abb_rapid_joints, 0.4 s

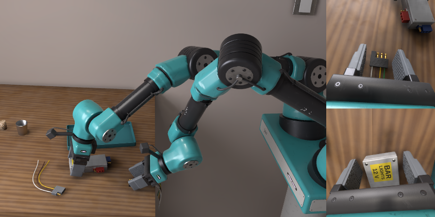R joints -18 78 48 -30 48 27, 858 16 20, 26 3 -96, 13 -99 0, 80. L joints -14 56 113 25 -48 151, 670 100 22, 84 -8 -54, -9 -100 0, 52. Camera 769 1246 984, -13 -84 -52, -99 12 6
T_ROB_R: MoveAbsJ [-18.4,78.2,47.8,-29.6,48.4,27.0], vmax, fine, tool0;
T_ROB_R: g_MoveTo 80.0;
T_ROB_L: MoveAbsJ [-13.7,55.7,113.4,24.6,-47.8,151.0], vmax, fine, tool0;
T_ROB_L: g_MoveTo 52.2;

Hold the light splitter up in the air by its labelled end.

T_ROB_R: MoveAbsJ [-18.4,78.2,47.8,-29.7,48.3,27.0], vmax, fine, tool0;
T_ROB_R: g_MoveTo 40.0;
T_ROB_L: MoveAbsJ [-13.6,55.8,113.4,24.5,-48.0,151.0], vmax, fine, tool0;
T_ROB_L: g_MoveTo 12.1;
